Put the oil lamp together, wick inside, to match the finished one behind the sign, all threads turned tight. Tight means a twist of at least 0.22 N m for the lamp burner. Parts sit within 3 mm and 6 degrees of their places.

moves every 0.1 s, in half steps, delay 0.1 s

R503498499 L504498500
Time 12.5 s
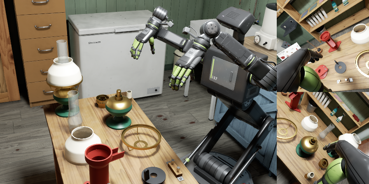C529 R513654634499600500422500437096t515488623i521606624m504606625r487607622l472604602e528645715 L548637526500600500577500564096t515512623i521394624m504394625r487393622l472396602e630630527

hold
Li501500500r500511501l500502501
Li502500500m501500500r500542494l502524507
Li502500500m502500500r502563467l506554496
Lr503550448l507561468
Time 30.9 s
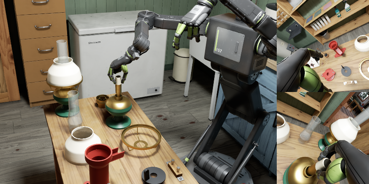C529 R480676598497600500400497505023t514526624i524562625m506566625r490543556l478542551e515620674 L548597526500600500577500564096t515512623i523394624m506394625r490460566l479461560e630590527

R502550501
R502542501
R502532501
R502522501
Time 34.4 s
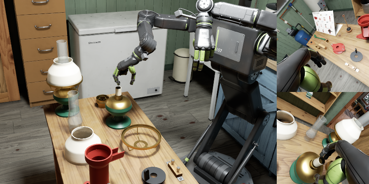C529 R491675595499600500400499495048t515516624i523578625m506578625r490540566l478539560e515618674 L562623533499600505500495600046t515483624i524423625m506421625r490460566l479461559e635581530

R618508467501454492500 L537568489506414502500t501483497i499512499m500511498r500499498l500500498e479476532
R619520465504450491500 L533568487506414502500t500495500i500503500m500502500r499500500l500499500e474504511
R619528465504446491500 L531568486506414502500t500505500i500496500m501497500r500500501e472526493
R618534467504444491500 L529568488503414503500e475536486
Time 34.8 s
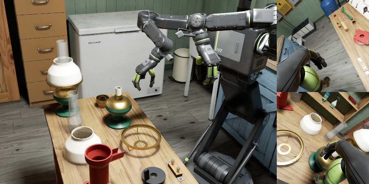C529 R516678588504600502408505461048t515516624i523578625m506578625r490540566l479539560e515618671 L569638532493599508440490579031t516474623i523429625m506428624r490460565l479461559e632576535

R618538469504442489500 L529570488503414503500t500506501l500500501e484540481
R616540468506442490500 L526568489502414505500e489540479
R614542467507442492500 L525568491502414505500e496546471
R614548467507442492500 L525570491500414504500m500500501
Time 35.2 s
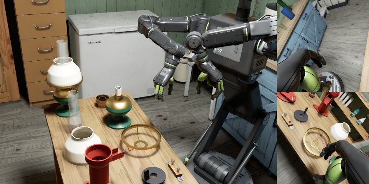C529 R541687581509599510433513427048t515516624i523578625m506578625r490540566l479539560e516622663 L574654529486599503405486527044t515482625i524424625m507424625r490460566l478461560e629584531

R612550467507444494500 L523570490500414506500
R611552468507446494500 L522572494500416506500
R613550469506450496500 L522574494498414506500e525554465
R615546470506454496500 L521576495496414505500e532564461
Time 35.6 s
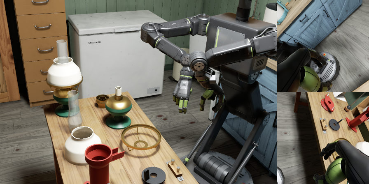C529 R565698574507598520469521407048t515516624i523578625m506578625r490540566l479539560e520628648 L579670526483598493408482465044t515482625i524424625m507423626r490460566l478461560e631593525

R612542471507458498500 L521578495496414505500e541566462
R591532476504470500500 L520582497496416505500
R567520483503480499500 L520588499496416505500
R533508493 L521592502495418502500e539558477
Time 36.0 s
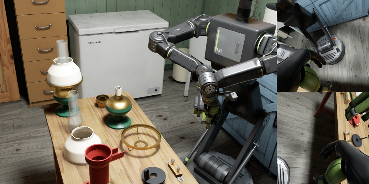C529 R586707568501597526495526403048t515516624i523578625m506578625r490540566l479539560e530634631 L583688524489598481447478418044t515482625i524424625m507423626r490460566l478461560e639606517

L519592501495424502500e538556480
R499498504 L514574501495444502500e524544488
L510548502497464501500e513526494
R501498503 L505522504499482502500
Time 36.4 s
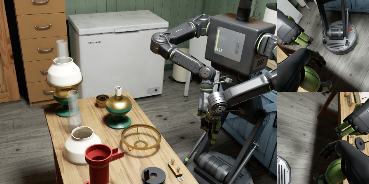C529 R588708567501597526497526403048t515516624i523578625m506578625r490540566l479539560e532635628 L587706524499597475492475404044t515482625i524424625m507423626r490460566l478461560e646616513

hold
hold
hold
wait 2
R499498504 L501496503
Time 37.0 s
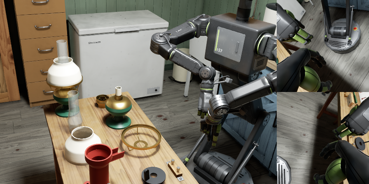C529 R588708567501597526497526403048t515516624i523578625m506578625r490540566l479539560e532635628 L587708524499597475497475403044t515482625i524424625m507423626r490460566l478461560e647618513

L500494504
hold
R500500504
hold
hold
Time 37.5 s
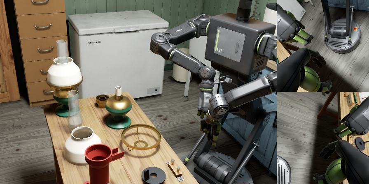C529 R588708567501597526497526403048t515516624i523578625m506578625r490540566l479539560e532635628 L587707524499597475497475403044t515482625i524424625m507423626r490460566l478461560e647617513

B502499498
B509497492
B520494484
B530490476
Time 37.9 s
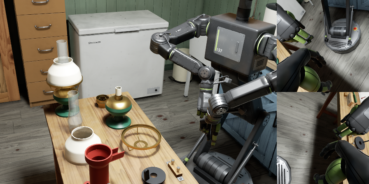C529 R587708568501597526496526403048t515516624i523578625m506578625r490540566l479539560e530635629 L585707524499597475497475403044t515482625i524424625m507423626r490460566l478461560e644617512

R490500498 B538486469
B544484463
B549483460
B551482458
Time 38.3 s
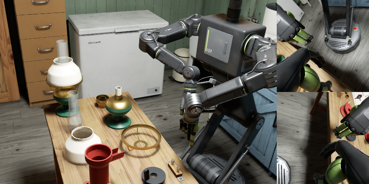C529 R564708567503597526488526404048t515516624i523578625m506578625r490540566l479539560e514635633 L559707524497597475488475404044t515482625i524424625m507423626r490460566l478461560e617618507

B550482458
B548483460
B544484464
B537486469
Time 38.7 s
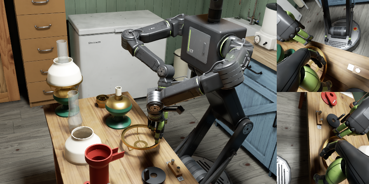C529 R534708569507597525476526406048t515516624i523578625m506578625r490540566l479539560e493635641 L524708527494597476476475406044t515482625i524424625m507423626r490460566l478461560e580617503

B528490476
B519494484
B509497492
hold
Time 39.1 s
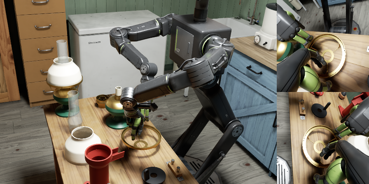C529 R516708573509597524469526408048t515516624i523578625m506578625r490540566l479539560e480635647 L502707532492597476469475408044t515482625i524424625m507423626r490460566l478461560e558617503

hold
hold
hold
hold
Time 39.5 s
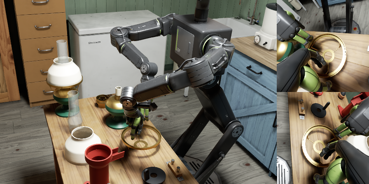C529 R517707573508597524469526409048t515516624i523578625m506578625r490540566l479539560e480635647 L503707531492597476469475408044t515482625i524424625m507423626r490460566l478461560e556617503

hold
R503498503
hold
hold
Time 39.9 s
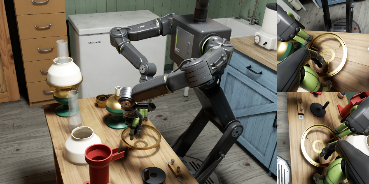C529 R516708573509597524469526409048t515516624i523578625m506578625r490540566l479539560e480635647 L502707532492597476469475408044t515482625i524424625m507423626r490460566l478461560e556617504

R502510501 L502510501
R501522498 L501522498
R503528497 L501528498
R503524497 L503526499
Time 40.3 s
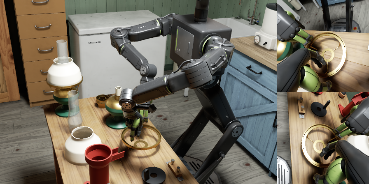C529 R516710572508597524469526409048t515516624i523578625m506578625r490540566l479539560e480637647 L502710531492597476469475408044t515482625i524424625m507423626r490460566l478461560e556619504

R502514501 L502516501e500516500
Le503510499
hold
hold
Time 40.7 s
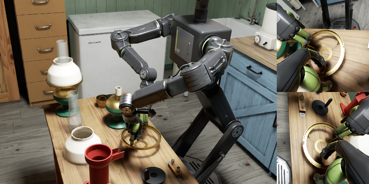C529 R516714572508597525469526409048t515516624i523578625m506578625r490540566l479539560e481639646 L502714531492597476469475408044t515482625i524424625m507423626r490460566l478461560e555622504

R500510500t500505500i500495500m500495500 L507508498t500494500i500505500m500506500
R501524498 L512522496497500501500
R503536499t500505500m500495500 L512534498i500505500m500506500
R502540501t500504500i500496500m500495500 L508538501t500495500i500505500m500506500
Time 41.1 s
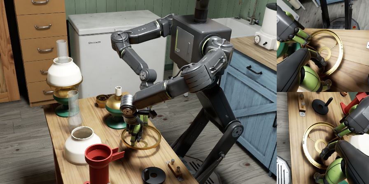C529 R516716572508597524469526409040t515519624i523574625m506574625r490540566l479539560e482641646 L503716530492597475469474409036t515478625i524427625m507428626r490460566l478461560e556623503

R501538503t500504500i500496500m500495500 L503536503t500495500i500504500m500506500
R501530503t500504500i500496500m500495500 L501528503t500495500i500505500m500506500
R501516503t500504500i500496500m500495500 L501514503t500495499i500505500m500506499
Rt500504500i500496500m500495500 L501504503t499495499i500505500m500506499
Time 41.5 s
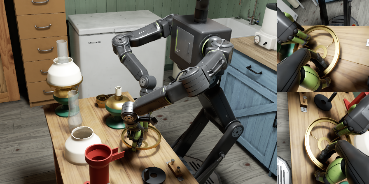C529 R516725571508597524469526408031t515524624i523570625m506568625r490540566l479539560e483646645 L504724530492596475469474409024t516473625i524433625m507435626r490460566l478461560e554627504

Rt500504500i500496500m500495500 Lt499496500i500505500m500506500
Rt500505500i500496500m500495500 Lt500497500i500505500m500505500
Rt500505500i500496500m500495500 Lt500497500i500505500m500505500
Rt500505500i500496500m500495500 Lt500496500i500505500m500505500
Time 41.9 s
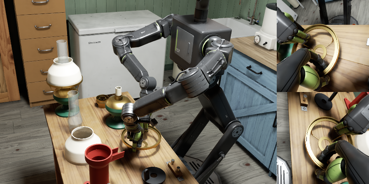C529 R516725571508597524469526408020t515528624i523565625m506562625r490540566l479539560e483646645 L504725530491596475469473409012t515468624i524439625m507442625r490460566l478461560e554628504

Rt500505500i500496500m500495500 Lt500501500i500505500m500505500
Rt500503500i500496500m500495500 Lt500501500i500505500m500504500
Rt500500499i500496500m500494500 Li500505500
Ri500496500m500499499 Lt500496499i500501499m499501499
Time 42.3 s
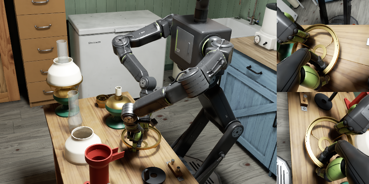C529 R516725571508597524469526408011t515532625i523560625m507557626r490540566l479539560e483646645 L504725530491596475469473409006t515468624i524445626m507448625r490460566l478461560e554628504

Rt500499500i500495500 Lt501490497i499502498m499503498r500500498l501500498
Ri500495500 Lt501486496i498504497m499505497r500500497
Ri500495500m500501500 Lt501487496i499505498l501500497
R501492503t500505499i500499500m500499500 L501492503t500492498i499505499r500500497
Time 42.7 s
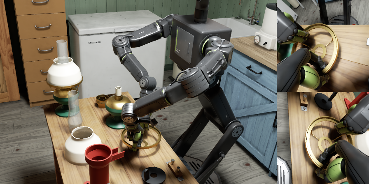C529 R516725571508597524469526408011t515530625i524555626m507556625r490540566l479539560e483646645 L504725530491596475469473409000t516463623i523447624m506451624r490460565l479461558e554628504

R501480503t501511497i499498498m499496498r500500499l500500498 L501480503r500500497l500500498
R499464502t501515496i499496498m499494498r500500497l501500497 L501462503r500500497l500500498
R499446502t501515496i499495498 L501444503t500492498m500503499r500500497l500500498
R502436501i499495498m500494498r500500497l501501497 L501436503r500500497l500499498
